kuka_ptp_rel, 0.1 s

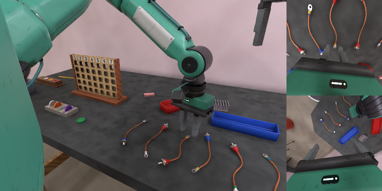R joints 113 0 -91 67 -68 98 -112, 597 101 297, 0 0 -100, 0 100 0, 110. L joints -53 140 35 118 104 -53 78, 503 251 36, 0 0 -100, -30 95 0, 30. Torso joints 549. Camera 197 -92 349, 38 83 -41, 90 -43 -3

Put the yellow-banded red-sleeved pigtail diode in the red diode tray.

L: PTP_REL {A1 -0.25, A2 0.03, A3 -0.14, A4 -0.01, A5 -0.30, A6 0.26, A7 0.14}
